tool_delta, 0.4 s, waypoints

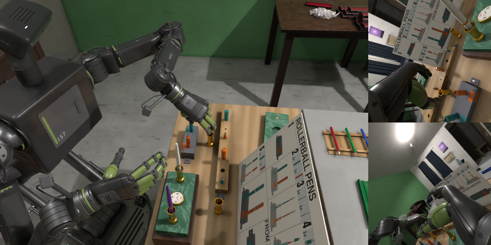R -134 512 422, 41 0 91, 89 -24 -40, 96, tips 15 -12 123, 21 106 124, 4 106 125, -13 107 122, -28 104 102. L 23 656 662, 28 92 26, -77 5 63, 62, tips 15 -8 124, 23 -85 126, 6 -85 125, -10 -40 66, -21 -39 59. Camera 801, -3 69 72, 100 5 0

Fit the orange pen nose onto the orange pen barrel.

R500500501 L455468566495531501467t500483500i500519500m500519500r500500500l500500500
